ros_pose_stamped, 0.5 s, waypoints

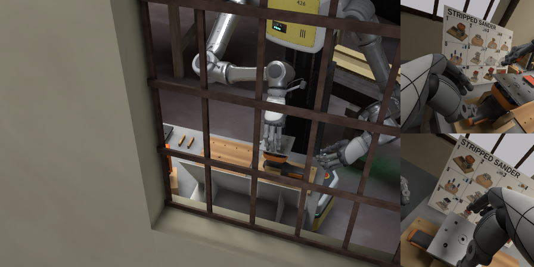R 535 192 189, -3 15 -99, 97 25 0, 104, tips 8 -14 131, 25 112 135, 6 116 133, -11 117 130. L 494 344 147, 7 -82 -57, -100 -8 0, 27, tips 15 -29 134, 24 -72 136, 6 -72 135, -11 -73 131. Base. Camera 1701 728 1358, -59 -45 -67, -58 81 -4
right_pose: {position: {x: 0.5347, y: 0.1922, z: 0.1886}, orientation: {x: -0.612, y: -0.787, z: -0.048, w: 0.059}}
right_gripper: {position: 0.1037}
right_thumb: {thumb_x: 0.0083, thumb_y: -0.0143, thumb_z: 0.1307}
right_index: {index_x: 0.0248, index_y: 0.1120, index_z: 0.1349}
right_middle: {middle_x: 0.0063, middle_y: 0.1165, middle_z: 0.1331}
right_ring: {ring_x: -0.0110, ring_y: 0.1172, ring_z: 0.1296}
left_pose: {position: {x: 0.4943, y: 0.3443, z: 0.1469}, orientation: {x: 0.651, y: -0.601, z: 0.341, w: 0.314}}
left_gripper: {position: 0.0266}
left_thumb: {thumb_x: 0.0151, thumb_y: -0.0293, thumb_z: 0.1341}
left_index: {index_x: 0.0244, index_y: -0.0720, index_z: 0.1357}
left_middle: {middle_x: 0.0064, middle_y: -0.0721, middle_z: 0.1351}
left_ring: {ring_x: -0.0112, ring_y: -0.0731, ring_z: 0.1313}
base: {forward: 0.0000, left: 0.0000, turn_left: 0.000}

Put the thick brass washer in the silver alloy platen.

right_pose: {position: {x: 0.5348, y: 0.1915, z: 0.2095}, orientation: {x: -0.612, y: -0.787, z: -0.046, w: 0.059}}
right_thumb: {thumb_x: 0.0081, thumb_y: -0.0143, thumb_z: 0.1307}
right_index: {index_x: 0.0249, index_y: 0.1167, index_z: 0.1325}
right_middle: {middle_x: 0.0063, middle_y: 0.1157, middle_z: 0.1335}
right_ring: {ring_x: -0.0110, ring_y: 0.1174, ring_z: 0.1295}
left_pose: {position: {x: 0.4945, y: 0.3444, z: 0.1472}, orientation: {x: 0.651, y: -0.601, z: 0.341, w: 0.314}}
left_gripper: {position: 0.0268}
left_thumb: {thumb_x: 0.0150, thumb_y: -0.0293, thumb_z: 0.1340}
left_index: {index_x: 0.0244, index_y: -0.0725, index_z: 0.1353}
left_middle: {middle_x: 0.0064, middle_y: -0.0724, middle_z: 0.1349}
